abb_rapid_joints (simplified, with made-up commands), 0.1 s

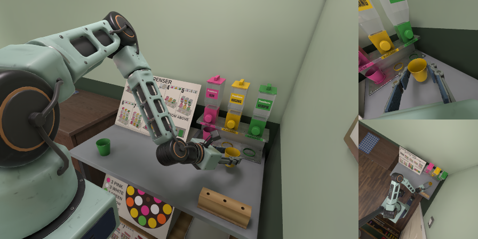R joints -24 76 -38 131 16 -67 47, 526 -227 85, 79 -47 -41, -51 -86 0, 53. Torso joints 389. Base. Camera -32 -270 506, 80 37 -48, 45 -89 5
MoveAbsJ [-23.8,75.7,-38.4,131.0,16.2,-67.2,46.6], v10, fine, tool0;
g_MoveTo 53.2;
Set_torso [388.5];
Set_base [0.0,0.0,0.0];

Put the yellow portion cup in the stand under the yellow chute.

MoveAbsJ [-19.3,80.5,-43.1,123.7,0.3,-77.4,47.8], v300, fine, tool0;
g_MoveTo 43.5;
